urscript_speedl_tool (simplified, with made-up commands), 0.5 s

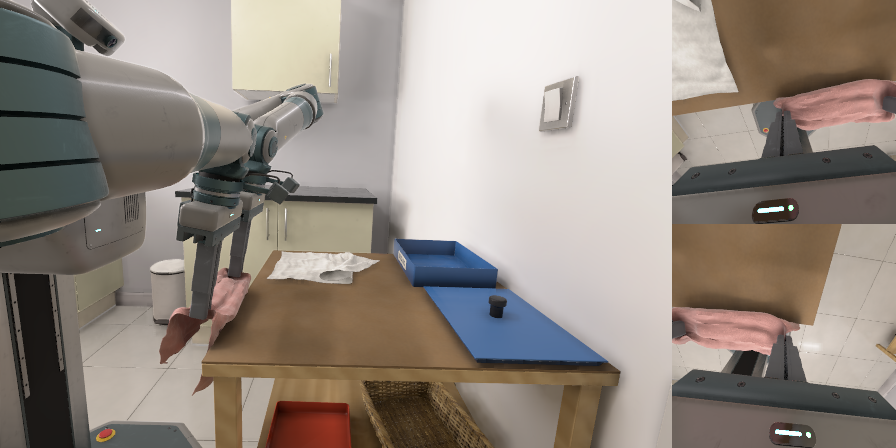R -197 227 490, -17 99 0, 0 0 -100, 2. L -198 227 680, -16 99 0, 0 0 -100, 2. Base. Camera 278, 1 18 98, 100 -4 0

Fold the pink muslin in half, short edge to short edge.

right: speedl(in_tool([0.222, 0.001, 0.002, -0.01, 0.15, 0.00]), a=5)
right: rq_move(255)
left: speedl(in_tool([0.222, -0.001, 0.004, -0.01, 0.16, 0.00]), a=5)
left: rq_move(255)
set_base([0.000, 0.000, 0.000])
